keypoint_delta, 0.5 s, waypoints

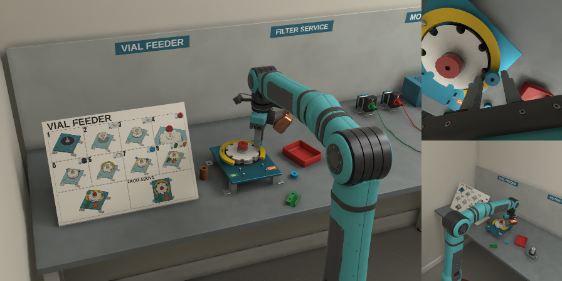R 178 923 1483, 0 100 0, 29 0 96, 33. Camera 1012, 1 53 85, 100 -2 0

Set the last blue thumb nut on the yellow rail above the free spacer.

R507479496500500488499500511
